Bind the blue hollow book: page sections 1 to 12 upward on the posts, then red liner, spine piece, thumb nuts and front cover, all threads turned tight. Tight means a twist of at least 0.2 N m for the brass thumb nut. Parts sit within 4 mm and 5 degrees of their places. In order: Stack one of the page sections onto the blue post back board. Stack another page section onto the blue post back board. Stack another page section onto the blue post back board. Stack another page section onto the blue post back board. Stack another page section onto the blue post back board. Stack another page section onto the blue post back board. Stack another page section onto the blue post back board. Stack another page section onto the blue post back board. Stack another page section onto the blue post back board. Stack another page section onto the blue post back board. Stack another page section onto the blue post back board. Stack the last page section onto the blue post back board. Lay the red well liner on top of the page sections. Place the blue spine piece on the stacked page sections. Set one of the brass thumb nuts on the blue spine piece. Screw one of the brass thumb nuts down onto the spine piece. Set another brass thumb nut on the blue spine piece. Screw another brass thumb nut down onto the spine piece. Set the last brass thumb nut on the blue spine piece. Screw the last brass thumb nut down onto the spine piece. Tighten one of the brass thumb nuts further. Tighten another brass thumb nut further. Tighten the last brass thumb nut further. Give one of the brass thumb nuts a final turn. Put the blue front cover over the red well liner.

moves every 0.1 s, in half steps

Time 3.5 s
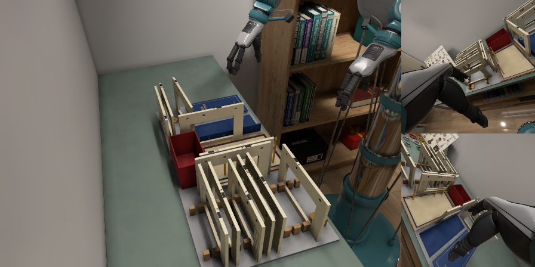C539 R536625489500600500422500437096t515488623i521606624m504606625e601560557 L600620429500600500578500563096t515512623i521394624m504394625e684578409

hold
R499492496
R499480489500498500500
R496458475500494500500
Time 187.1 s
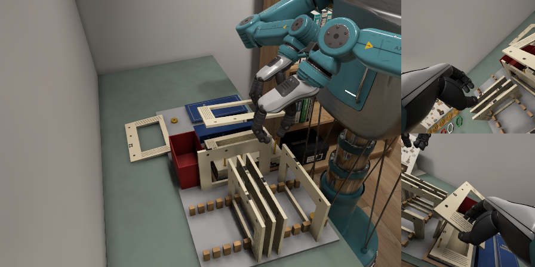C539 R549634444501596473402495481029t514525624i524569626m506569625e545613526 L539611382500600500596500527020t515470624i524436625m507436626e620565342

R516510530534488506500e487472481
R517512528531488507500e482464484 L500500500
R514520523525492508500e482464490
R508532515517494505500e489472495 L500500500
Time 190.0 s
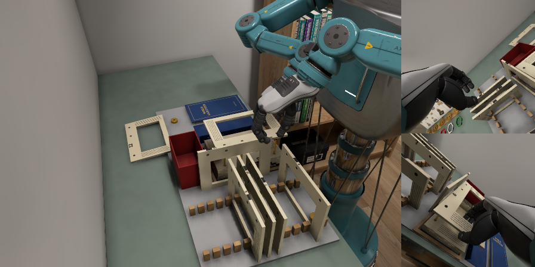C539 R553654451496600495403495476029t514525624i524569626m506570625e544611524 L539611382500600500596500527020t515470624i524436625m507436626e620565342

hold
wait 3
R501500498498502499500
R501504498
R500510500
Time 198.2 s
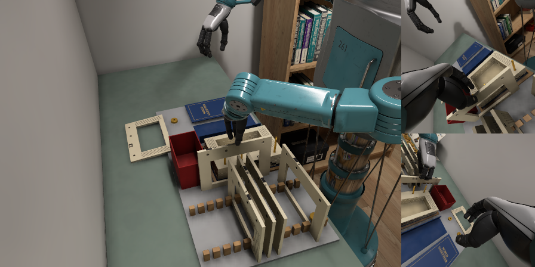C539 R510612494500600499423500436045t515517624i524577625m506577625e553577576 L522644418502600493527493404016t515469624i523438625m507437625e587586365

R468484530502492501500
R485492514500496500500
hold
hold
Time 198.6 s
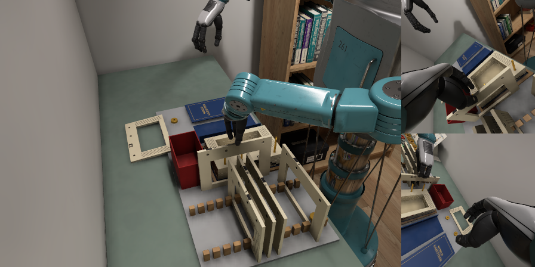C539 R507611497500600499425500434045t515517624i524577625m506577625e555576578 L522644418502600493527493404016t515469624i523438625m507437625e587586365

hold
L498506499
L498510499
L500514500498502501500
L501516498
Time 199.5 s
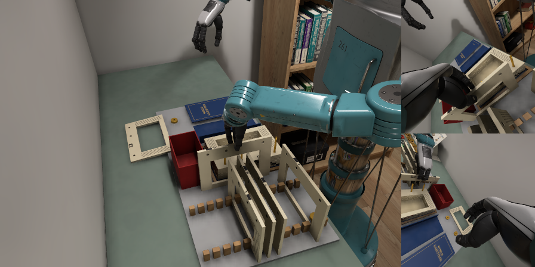C539 R507611497500600500425500434045t515517624i524577625m506577625e555576578 L522649418502600492526492404012t515467624i524440626m507440626e587589366

L500508500t500495500i500506500m500506500
L500504500t500496500i500506500m500506500
Lt500501500i500506500m499501500
Lt500495498i500502498m499502498
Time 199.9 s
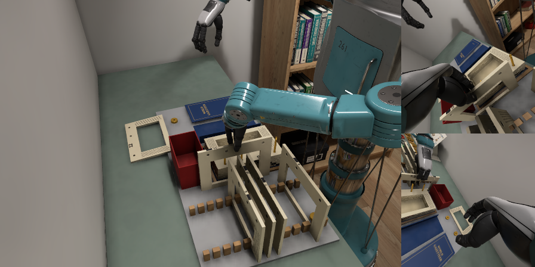C539 R507611497500600500425500434045t515517624i524577625m506577625e555576578 L522650418501600492526492404005t515465625i524445626m507445626e587589366

Lt501487495i499504497m499505497
Lt502480493i498506497m499508496
Lt502481493i498508497
Lm500509496
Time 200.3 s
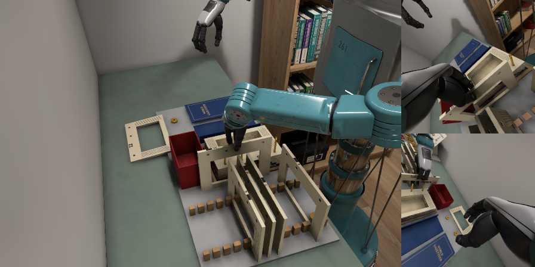C539 R507611497500600500425500434045t515517624i524577625m506577625e555576578 L522650418501600492526492404003t515463624i524445625m506445625e587589366

L501500498502500501500
L502500494504500501500
L503500489508500502500
L505500485510500503500
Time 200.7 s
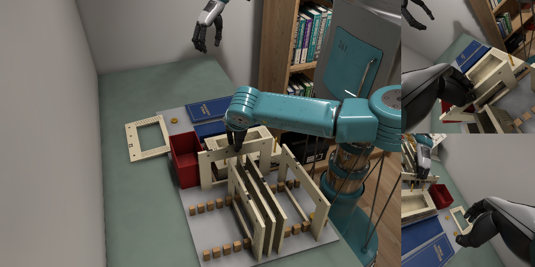C539 R507611497500600500425500434045t515517624i524577625m506577625e555576578 L522650416500600496526496403003t515463624i524445625m507445625e588590365

L504500487508500502500
L502500492506500500500
hold
hold
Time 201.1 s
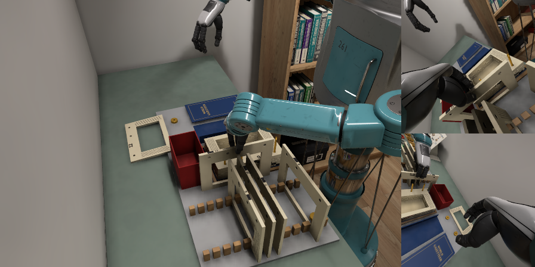C539 R507611497500600500425500434045t515517624i524577625m506577625e555576578 L523650415500600500526500403004t516463624i524445625m507445625e590592363

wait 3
Lt501491497i499504498m499504498
Lt499500500i500501500m500501500
Lt500501500i500499500m500499500
Lt500501500i500498500m500498500
Lt500501500i500497500m500497500
Lt500502500i500497500m500497500
Lt500504500i500497500m500497500
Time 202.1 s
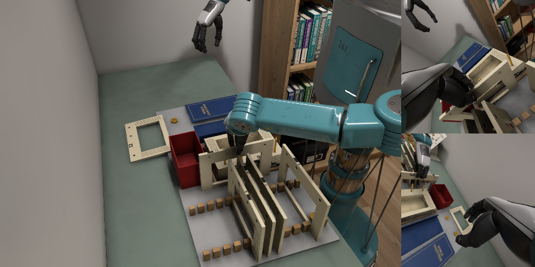C539 R507611497500600500425500434045t515517624i524577625m506577625e555576578 L523650415500600500526500403009t515466624i524442625m507442625e590592363

Lt500502500i500497500m500496500
hold
Lm499498500
hold
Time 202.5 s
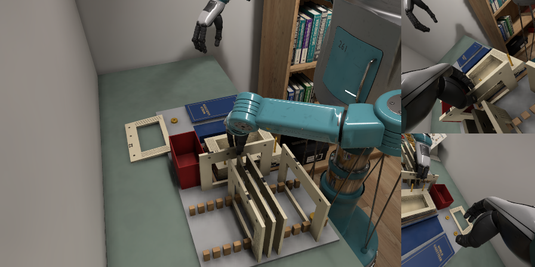C539 R507611497500600500425500434045t515517624i524577625m506577625e555576578 L523650415500600500526500403015t515468624i524439625m507438625e590592363

hold
hold
hold
hold
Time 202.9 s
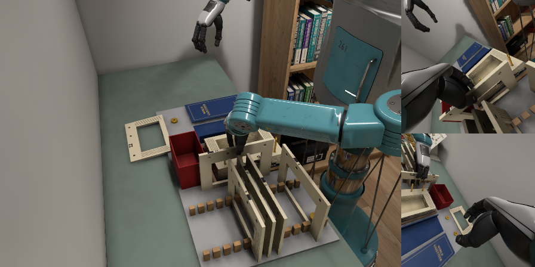C539 R507611497500600500425500434045t515517624i524577625m506577625e555576578 L523650415500600500526500403015t515468624i524439625m506438625e590592363

L500498500
L500492500
L500482500e499484496
L500478500
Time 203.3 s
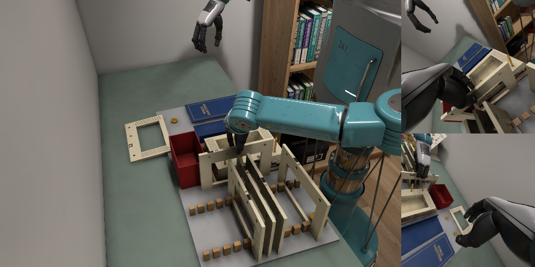C539 R507611497500600500425500434045t515517624i524577625m506577625e555576578 L523648415500600500526500403015t515468624i524439625m506438625e590590362

L500478500
L500478500
L500478500
L501470498500496500500
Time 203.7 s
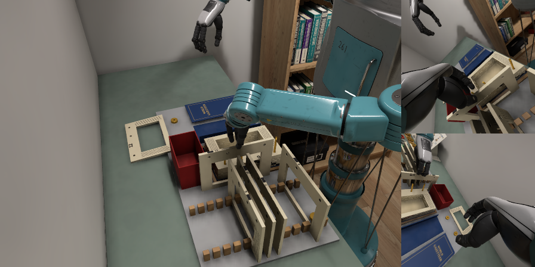C539 R507611497500600500425500434045t515517624i524577625m506577625e555577578 L523643415500600500526500403015t515468624i524439625m506438625e590588362

L504458493500490500500
L507460485500482500500t500501500i500499500m500499500
L510478480500472500500
L512494474500466500500
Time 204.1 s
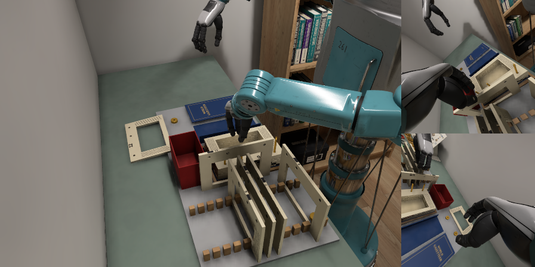C539 R507611497500600500425500434045t515517624i524577625m506577625e555577578 L524636412500600499539500408016t515468624i524438625m506437625e594584357

L513498472500462500500t500501500e537482467
L513498471500462500500e537480469
L515500471500462500500e535482473
L514500473500462500500
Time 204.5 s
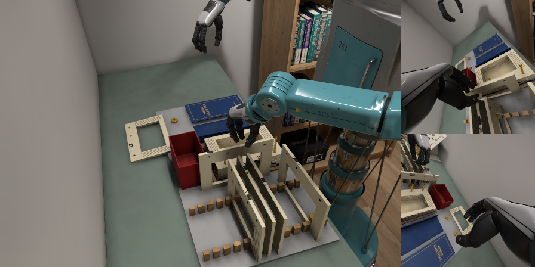C539 R507611497500600500425500434045t515517624i524577625m506577625e555576578 L527636406500600499563500422017t515469624i524438626m506437625e601580351

L513498472502462501500
L513498471502462501500
L513498471500460500500
L513500472500460500500
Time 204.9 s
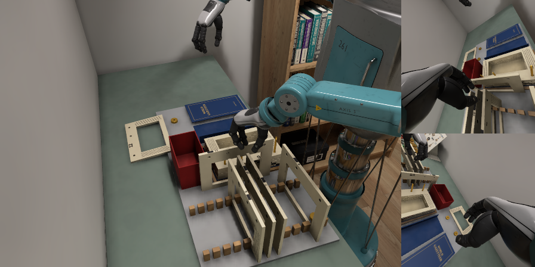C539 R507611497500600500425500434045t515517624i524577625m506577625e555576578 L530636400499600500582500443017t515469624i524438626m506437625e608578346

R500500500 L514500473500462500500
L514498473501462498500
L513498472501462498500
L513498472500462500500
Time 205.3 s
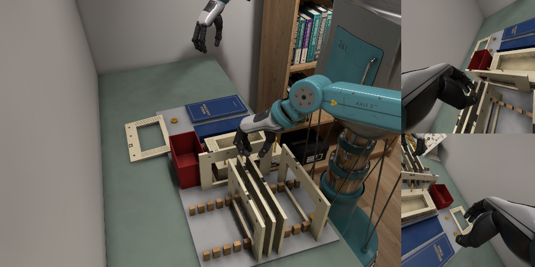C539 R507611497500600500425500434045t515517624i524577625m506577625e555576578 L532635394500600500595500468017t515469624i524438626m506437625e613577344

L513500471500460500500e514494494
L513498471500460500500
L513498472500462500500
L514498473500462500500
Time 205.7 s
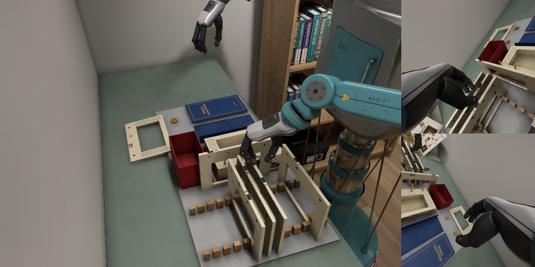C539 R507611497500600500425500434045t515517624i524577625m506577625e555576578 L535635388500600500600500496017t515469624i524438626m506437625e617577342

L514500473498462499500
L512504474500464500500
L511514478500470500500
L507526483501478498500
